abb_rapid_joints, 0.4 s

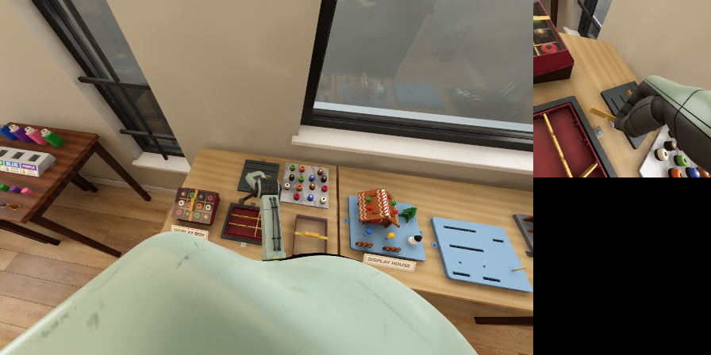R joints -48 4 98 10 -66 -16, 390 426 68, 1 1 -100, 44 90 1, 0, tips 20 47 148, 22 65 150, 8 54 76, -14 51 68. Torso joints 747. Base. Head 44 56. Camera 81 49 915, 40 39 -83, 69 -72 0
MoveAbsJ [-48.2,4.2,98.3,10.3,-66.0,-16.5], vmax, fine, tool0;
g_MoveTo 0.0;
Set_thumb [19.6,47.3,148.3];
Set_index [22.0,64.7,150.3];
Set_middle [8.1,54.3,76.0];
Set_ring [-13.8,51.4,67.7];
Set_torso [747.3];
Set_base [0.0,0.0,0.0];
Set_head [44.0,56.1];

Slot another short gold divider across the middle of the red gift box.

MoveAbsJ [-45.0,1.5,101.2,22.1,-71.5,-36.2], vmax, fine, tool0;
Set_thumb [20.3,54.2,146.2];
Set_index [22.8,58.5,147.9];
Set_middle [8.1,53.6,76.4];
Set_ring [-13.7,50.7,68.2];
Set_head [43.8,56.1];
